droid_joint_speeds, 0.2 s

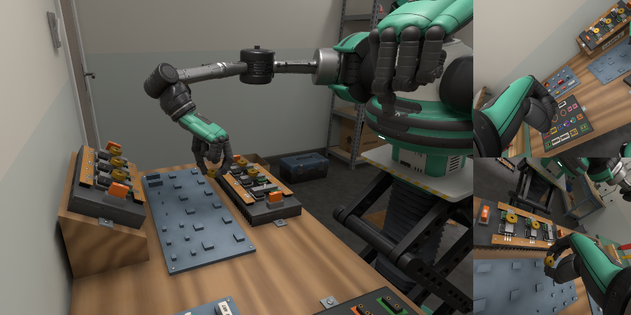R joints 101 25 -93 57 129 -100 -115, 541 -111 96, 6 9 -99, -84 54 0, 18, tips 16 31 124, 24 65 125, 6 64 125, -10 42 56, -22 41 51. L joints 126 73 -79 123 89 -93 50, 432 243 306, 0 0 -100, -100 1 0, 0, tips 21 -44 81, 17 -48 125, 6 -43 74, -10 -40 66, -22 -38 60. Torso joints 223. Base. Camera 736 500 387, -36 -85 -38, -92 39 0

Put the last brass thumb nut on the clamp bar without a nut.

[0.02, -0.14, -0.04, 0.71, -0.16, -0.51, -0.91, 0.97, 0.000, 0.000, 0.000, 0.000, 0.000, 0.000, 0.000, 0.000, 0.000, 0.000, 0.000, 0.000, 0.000, 0.000, 0.000, -0.01, 0.00, -0.01, -0.01, -0.01, 0.01, -0.01, 1.00, 0.000, 0.000, 0.000, 0.000, 0.000, 0.000, 0.000, 0.000, 0.000, 0.000, 0.000, 0.000, 0.000, 0.000, 0.000, 0.002, 0.000, 0.000, 0.00]
